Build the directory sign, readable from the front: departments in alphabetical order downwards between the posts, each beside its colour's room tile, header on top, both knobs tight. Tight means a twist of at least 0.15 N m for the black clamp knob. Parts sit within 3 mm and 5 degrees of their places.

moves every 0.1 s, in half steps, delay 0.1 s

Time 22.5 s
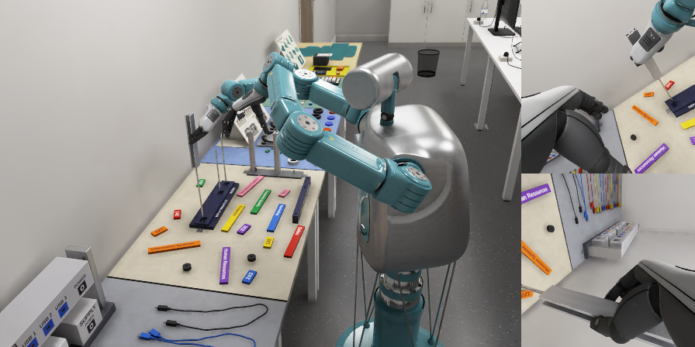C528 R436660625430569518478503403008t517531624i516562625m506545562e536630670 L486636580500600500600500496096t515512623i521394624m504394625e522612510

hold
R503524499
R503552499t501530487
R500580500e499530508
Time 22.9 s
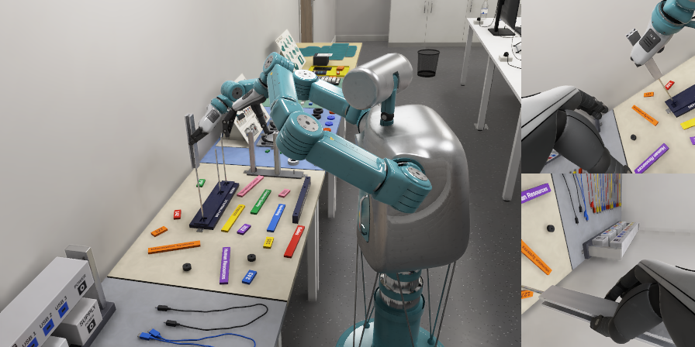C528 R436662625430569518478503403008t517531624i516562625m506545562e536631671 L486635580500600500600500496096t515512623i521394624m504394625e522612510

R499596502e496530505
R500604500e493534502
R502604501e493542502
R502604501e492546499
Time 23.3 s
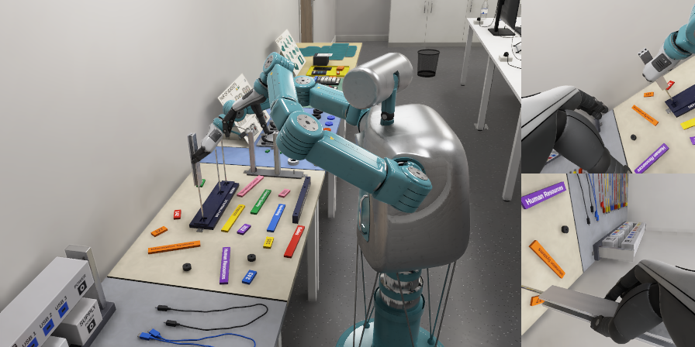C528 R435681625430569518478503403008t516531624i516562625m506545562e536638672 L486636580500600500600500496096t515512623i521394624m504394625e522612510

R500604500e490546494
R500604500e487546489
R500600500e490550487
R502578501e495542491
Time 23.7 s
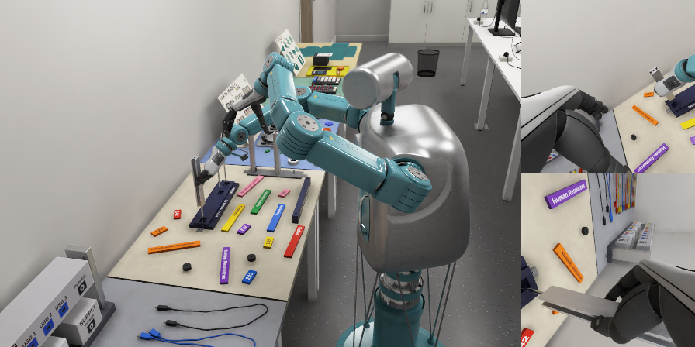C528 R435704625430569518478503403008t516531624i516562625m506545562e534648671 L486635580500600500600500496096t515512623i521394624m504394625e522612510

R502552501e493528491
R500532500e496518494
R500520500e496514494
R502514501e499510497
